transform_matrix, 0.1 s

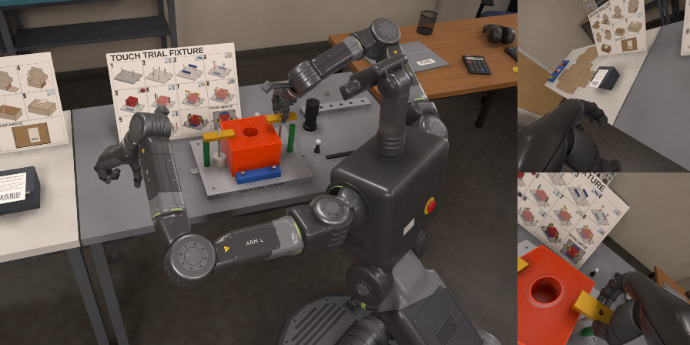R 460 -89 172, 1 0 -100, 87 -50 1, 25, tips 14 26 124, 23 66 125, 6 66 125, -10 43 56, -22 42 51. L 523 451 212, 0 0 -100, -89 -45 0, 61, tips 15 -9 125, 24 -85 125, 6 -84 126, -10 -41 66, -22 -40 59. Base. Camera -336 926 1084, 49 -56 -67, -74 -68 4
right matrix: 0.495 0.869 0.010 0.460 0.869 -0.495 0.004 -0.089 0.008 0.007 -1.000 0.172; gripper: 0.025; thumb: 0.014 0.026 0.124; index: 0.023 0.066 0.125; middle: 0.006 0.066 0.125; ring: -0.010 0.043 0.056; little: -0.022 0.042 0.051
left matrix: 0.454 -0.891 -0.003 0.523 -0.891 -0.454 0.001 0.451 -0.002 0.002 -1.000 0.212; gripper: 0.061; thumb: 0.015 -0.009 0.125; index: 0.024 -0.085 0.125; middle: 0.006 -0.084 0.126; ring: -0.010 -0.041 0.066; little: -0.022 -0.040 0.059
base: 0.000 0.000 0.000

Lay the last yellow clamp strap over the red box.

right matrix: 0.495 0.869 0.010 0.460 0.869 -0.495 0.005 -0.089 0.009 0.006 -1.000 0.166; gripper: 0.010; thumb: 0.015 0.041 0.120; index: 0.023 0.060 0.123; middle: 0.006 0.059 0.123; ring: -0.011 0.043 0.055; little: -0.021 0.041 0.051
left matrix: 0.454 -0.891 -0.003 0.523 -0.891 -0.454 0.001 0.450 -0.002 0.002 -1.000 0.212; gripper: 0.060; thumb: 0.015 -0.008 0.125
